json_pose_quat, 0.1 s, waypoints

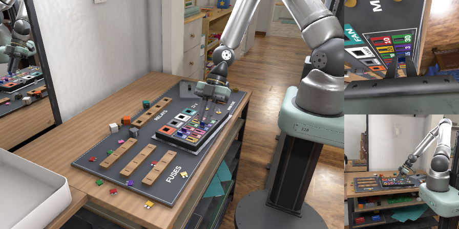R 215 -332 66, 56 -4 -83, 9 100 2, 17. Base. Camera 948 -71 521, -77 -41 -49, -47 88 0
{"arm": {"position": [0.215, -0.332, 0.066], "rotation": [0.292, 0.044, 0.955, -0.006], "gripper": 0.017}, "base": [0.000, 0.000, 0.000]}

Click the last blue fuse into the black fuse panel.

{"arm": {"position": [0.215, -0.332, 0.063], "rotation": [0.289, 0.040, 0.957, -0.009], "gripper": 0.000}}
